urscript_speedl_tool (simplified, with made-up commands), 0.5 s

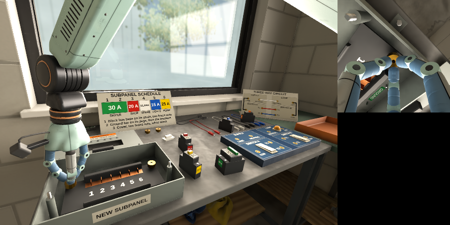R -237 282 324, -7 100 -4, -62 -2 79, 9, tips 0 -13 146, 11 6 147, -11 6 147. Base. Camera 330, 1 30 95, 100 -5 0

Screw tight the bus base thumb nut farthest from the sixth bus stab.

speedl(in_tool([0.000, 0.000, -0.001, 0.00, 0.00, -2.19]), a=5)
rq_move(240)
set_thumb([0.000, 0.000, 0.000])
set_index([-0.003, -0.002, -0.002])
set_middle([0.001, -0.002, -0.002])
set_base([0.000, 0.000, 0.000])
